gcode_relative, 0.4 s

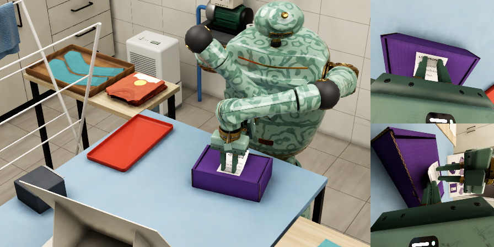R 459 -10 99, 89 3 -46, 46 3 89, 0. L 549 -11 86, 2 -1 -100, 4 -100 1, 25. Base. Camera 1926 470 1186, -77 -35 -54, -40 92 -2

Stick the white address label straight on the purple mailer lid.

T1 G91 G1 X-2.1 Y0.5 Z0.9 A0.1 B0.0 C-0.2 S13.5
T2 G91 G1 X-0.2 Y0.1 Z-1.2 A0.0 B0.0 C0.0 S24.7
